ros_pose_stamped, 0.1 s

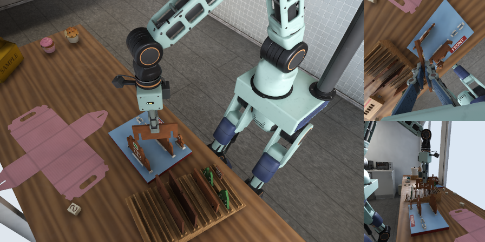R 476 -90 1044, 0 1 -100, -56 -83 0, 6. Base. Camera 727 341 1690, -40 -48 -78, -77 63 0
pose: {position: {x: 0.4764, y: -0.0903, z: 1.0443}, orientation: {x: -0.956, y: 0.293, z: 0.001, w: 0.003}}
gripper: {position: 0.0057}
base: {forward: 0.0000, left: 0.0000, turn_left: 0.000}

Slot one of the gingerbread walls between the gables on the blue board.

pose: {position: {x: 0.4750, y: -0.1436, z: 1.0455}, orientation: {x: -0.991, y: 0.137, z: -0.001, w: -0.004}}
gripper: {position: 0.0036}
base: {forward: -0.0002, left: -0.0001, turn_left: 0.000}
